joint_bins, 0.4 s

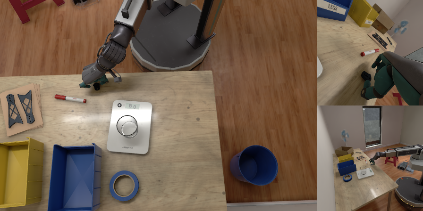R joints -32 87 118 -34 -63 60, 677 290 17, 5 -2 -100, 94 -33 6, 22, tips 17 20 106, 16 76 106, 7 36 87, -8 31 78, -18 32 71. Torso joints 528. Camera 701 768 1003, -18 -23 -96, -79 61 0

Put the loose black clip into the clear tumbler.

128 126 128 128 129 129 58 128 128 128 128 128 128 128 128 128 128 128 128 128 128 128 128
